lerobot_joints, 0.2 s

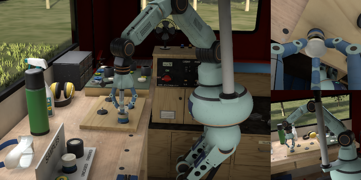R joints -49 36 82 -8 58 141, 370 433 90, 0 -1 -100, 3 -100 1, 40, tips 0 -28 146, 24 14 146, -24 14 146. Torso joints 275. Base. Camera 184 1693 609, 10 -94 -33, -99 -11 0
{"j1.pos": -49.0, "j2.pos": 36.0, "j3.pos": 81.5, "j4.pos": -7.5, "j5.pos": 57.5, "j6.pos": 140.8, "grip.pos": 28, "thumb_x.pos": 0.0, "thumb_y.pos": -27.8, "thumb_z.pos": 146.2, "index_x.pos": 23.6, "index_y.pos": 14.1, "index_z.pos": 146.1, "middle_x.pos": -24.5, "middle_y.pos": 14.1, "middle_z.pos": 146.1, "t1.pos": 274.8, "forward.pos": 0.0, "left.pos": 0.0, "turn_left.pos": 0.0}

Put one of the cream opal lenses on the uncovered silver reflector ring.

{"j1.pos": -49.0, "j2.pos": 36.6, "j3.pos": 81.8, "j4.pos": -7.6, "j5.pos": 56.6, "j6.pos": 140.9, "grip.pos": 17, "thumb_x.pos": 0.0, "thumb_y.pos": -20.3, "thumb_z.pos": 144.0, "index_x.pos": 13.8, "index_y.pos": 8.6, "index_z.pos": 142.9, "middle_x.pos": -14.0, "middle_y.pos": 8.5, "middle_z.pos": 142.3, "t1.pos": 274.8, "forward.pos": -0.1, "left.pos": 0.2, "turn_left.pos": 0.0}
